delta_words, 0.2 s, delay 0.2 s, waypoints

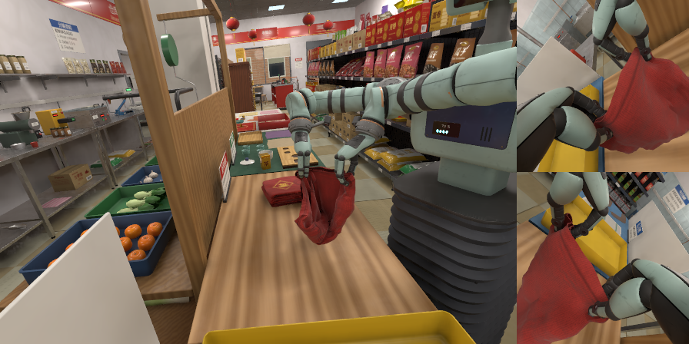R 102 270 629, -1 100 0, -22 -1 -98, 1, tips 11 30 106, 17 43 106, 4 44 107. L 196 270 563, -1 100 -1, 89 1 46, 0, tips 11 -38 102, 20 -46 105, 3 -48 105. Base. Camera 1333, -4 37 93, 99 10 0

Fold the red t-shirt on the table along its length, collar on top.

R left 2 up 2 tipaway 0 close 1t504521493i499488495m500492496 L left 2 up 2 near 2 tipaway 0t505482490i496516492m500507496 B500500500
